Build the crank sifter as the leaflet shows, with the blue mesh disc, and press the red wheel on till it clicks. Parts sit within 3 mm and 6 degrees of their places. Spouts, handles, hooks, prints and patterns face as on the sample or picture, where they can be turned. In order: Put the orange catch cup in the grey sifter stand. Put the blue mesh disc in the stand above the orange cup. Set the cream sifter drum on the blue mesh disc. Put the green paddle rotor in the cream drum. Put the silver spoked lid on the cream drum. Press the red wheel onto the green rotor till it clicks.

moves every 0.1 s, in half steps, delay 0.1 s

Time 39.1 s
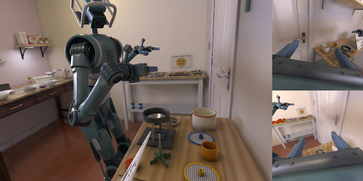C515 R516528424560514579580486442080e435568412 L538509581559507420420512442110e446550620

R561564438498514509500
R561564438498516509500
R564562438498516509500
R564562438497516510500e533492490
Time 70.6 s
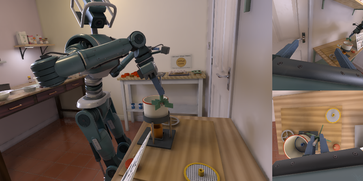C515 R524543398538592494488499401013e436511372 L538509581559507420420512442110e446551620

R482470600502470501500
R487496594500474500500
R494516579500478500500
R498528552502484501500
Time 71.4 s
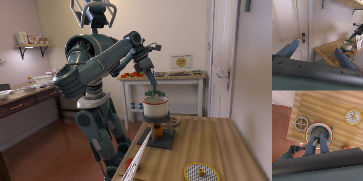C515 R521543424538592506517500401013e449522375 L538509581559507420419512442110e446551620

hold
R500502500
R502510501
R502524504
R500536503
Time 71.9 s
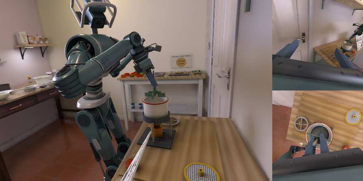C515 R521544424538592506516499401013e448522375 L538509581559507420420512442110e446551620

R499546502
R500554500501500498500
R500556500
R500548500
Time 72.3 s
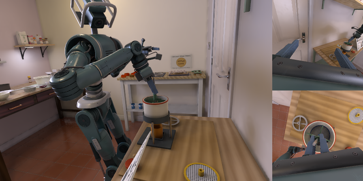C515 R521554424538592506516500401013e445524375 L538509581559507420419512442110e446551620

R500538500
R500528500
R498522499
R500518500
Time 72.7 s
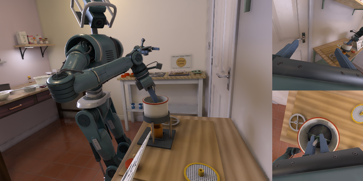C515 R521563424538592506516500401013e442525376 L538509581559507420420512442110e446551620

R500516500
R500516500
R500514500
R500510500
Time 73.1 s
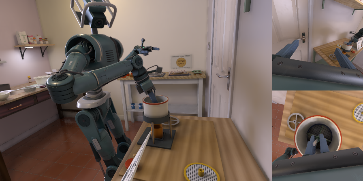C515 R521567424538592506516500401013e441526376 L538509581559507420420512442110e446551620

hold
hold
R500502500500500500523
hold
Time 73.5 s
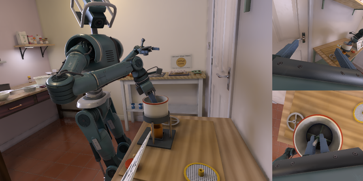C515 R521568424538592506516500401013e441526376 L538509581559507420420512442110e446551620

hold
hold
hold
hold
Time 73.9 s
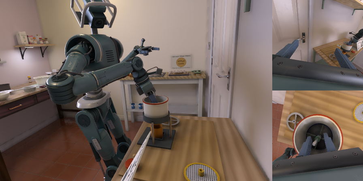C515 R521568424538592506516500401036e441526376 L538509581559507420420512442110e446551620

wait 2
R497482500 L499510482502506501460
R496460499 L499522459503512502460
R493436499 L502534433504520501460
R491420498500498500500 L502544413506528502460
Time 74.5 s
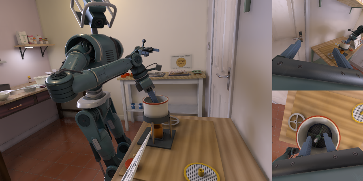C515 R520562424538592506516500401036e441525375 L538512575554508416416512447092e447551620

R488420493499496502500 L501550404506530505460
R486430489499490502500 L501554402509530505467
R483456476498482503500 L499556400510530503500
R481482462496474505500 L500556403512528504500
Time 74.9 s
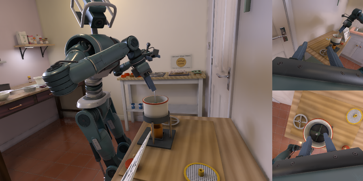C515 R518546422538592508522499402036e442519374 L539523553533514407406513468056e454549622

R481498457496468505500 L501558404513524505500
R481504457496466505500 L503560406516522505500
R481508457495464506500 L504562407519520505500e580496486
R481512457493464505500 L505562410522518504500e580510469
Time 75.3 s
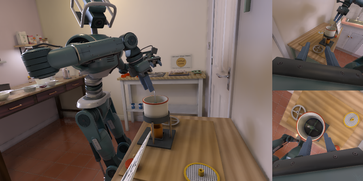C515 R513545413531594513544498410036e431504372 L539536532515525404401511488046e468546623

R483514456495464503500 L506564411522516504500
R482514458495466503540 L506566411525512504500
R482518458496466505540 L508568409528510504500
R482520458495464506538 L508568412529510502500
